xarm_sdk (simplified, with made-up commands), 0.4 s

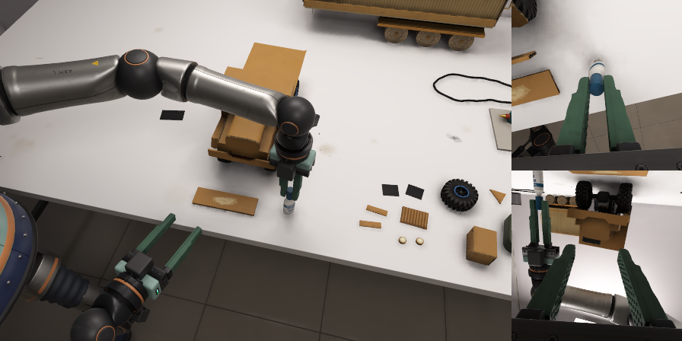R 410 207 124, 25 96 -14, -97 26 1, 50. L 590 362 76, 1 -1 -100, 98 -18 1, 15. Camera 648 -109 779, -16 58 -80, 97 24 -2
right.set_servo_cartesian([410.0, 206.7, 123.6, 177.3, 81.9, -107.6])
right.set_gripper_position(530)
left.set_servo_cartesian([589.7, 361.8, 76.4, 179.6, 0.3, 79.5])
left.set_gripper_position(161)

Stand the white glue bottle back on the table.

right.set_servo_cartesian([410.2, 206.8, 123.5, 177.2, 81.9, -107.8])
left.set_servo_cartesian([589.7, 361.8, 75.4, 179.6, 0.3, 79.5])
left.set_gripper_position(427)
